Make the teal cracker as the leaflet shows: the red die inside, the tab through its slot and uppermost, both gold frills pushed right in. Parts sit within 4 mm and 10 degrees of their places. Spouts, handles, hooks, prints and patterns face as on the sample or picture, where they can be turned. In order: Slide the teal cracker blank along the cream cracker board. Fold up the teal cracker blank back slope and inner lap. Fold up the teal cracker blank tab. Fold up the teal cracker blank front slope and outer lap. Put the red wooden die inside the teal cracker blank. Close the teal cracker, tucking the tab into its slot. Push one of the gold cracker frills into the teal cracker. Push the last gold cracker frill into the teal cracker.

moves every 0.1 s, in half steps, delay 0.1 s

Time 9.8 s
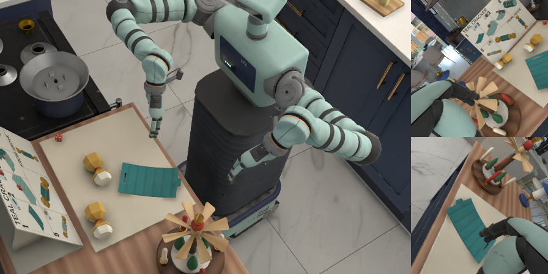C553 R494826502486597518510520403081t513490603i518589604m503590605e462787581 L552788437507599508591490539081t513510603i518411604m503410605e633780450

L412530583484536494500e410530459
L430516575483530496500e421514474
L453506558486522498500
R503496503 L478500534493512499500
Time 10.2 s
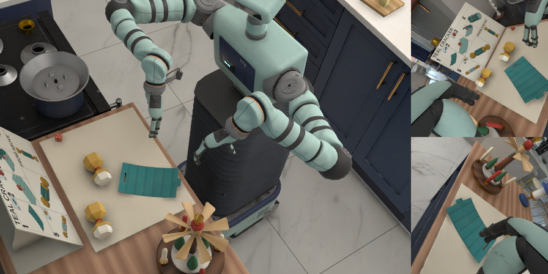C553 R494826502486597518510520403081t513490603i518589604m503590605e462787581 L536793452512599494598489519081t513510603i518411604m503410605e616784443

hold
L501498502
hold
hold
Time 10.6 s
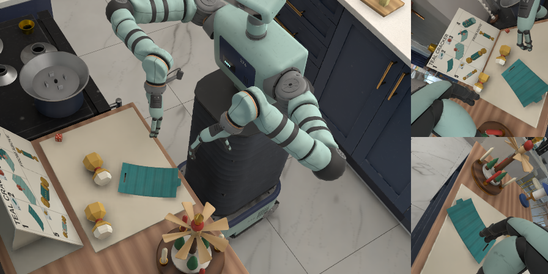C553 R495826502486597518510520403081t513490603i518589604m503590605e462787581 L535793453512599493598489517081t513510603i518411604m503410605e614784443

hold
hold
L502494505
hold
hold
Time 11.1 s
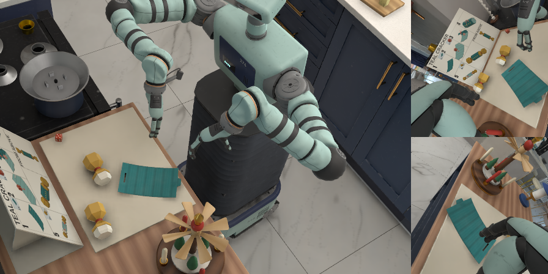C553 R495826502486597518510520402081t513490603i518589604m503590605e462787581 L536793453512599493598489517081t513510603i518411604m503410605e614784443

L500496504
hold
hold
R502502504 L497508503500502500500
R502508504 L492526506500506500500
